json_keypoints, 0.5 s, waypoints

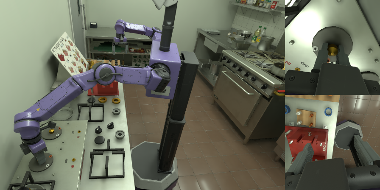R 385 -350 247, 0 0 -100, -87 -50 0, 94. L 544 595 86, 0 0 -100, 82 -57 0, 23. Base. Camera 122 1042 771, 2 -84 -55, -99 -9 9
{"right": {"points": [385.0, -350.3, 367.4, 434.8, -321.3, 247.7, 336.0, -378.3, 247.2]}, "left": {"points": [544.3, 595.4, 206.2, 561.8, 583.0, 86.2, 526.9, 607.4, 86.2]}, "base": [0.0, 0.0, 0.000]}

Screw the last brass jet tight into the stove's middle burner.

{"right": {"points": [384.6, -350.6, 367.9, 434.3, -321.6, 248.1, 335.6, -378.5, 247.6]}, "left": {"points": [544.8, 595.5, 206.4, 542.6, 586.0, 86.4, 548.0, 605.2, 86.4]}}
